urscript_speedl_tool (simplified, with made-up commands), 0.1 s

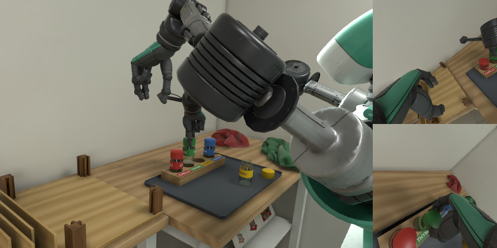R 27 316 1045, 2 100 -1, 13 0 99, 36, tips 8 19 124, 24 70 125, 6 71 124, -10 43 56, -22 42 51. L -75 112 730, 0 100 -1, 78 -1 -62, 52, tips 15 -13 125, 24 -80 125, 6 -80 125, -10 -41 66, -21 -39 59. Base. Camera 449, 1 24 97, 100 -5 0

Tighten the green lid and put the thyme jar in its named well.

right: speedl(in_tool([0.000, 0.000, 0.000, -0.02, -0.02, -0.01]), a=5)
right: rq_move(198)
right: set_thumb([0.000, 0.000, 0.000])
right: set_index([0.000, 0.000, 0.000])
right: set_middle([0.000, 0.000, 0.000])
right: set_ring([0.000, 0.000, 0.000])
right: set_little([0.000, 0.000, 0.000])
left: speedl(in_tool([0.000, 0.000, 0.000, 0.00, 0.00, 0.00]), a=5)
left: rq_move(117)
left: set_thumb([0.000, 0.000, 0.000])
left: set_index([0.000, 0.000, 0.000])
left: set_middle([0.000, 0.000, 0.000])
left: set_ring([0.000, 0.000, 0.000])
left: set_little([0.000, 0.000, 0.000])
set_base([0.000, 0.000, 0.00])
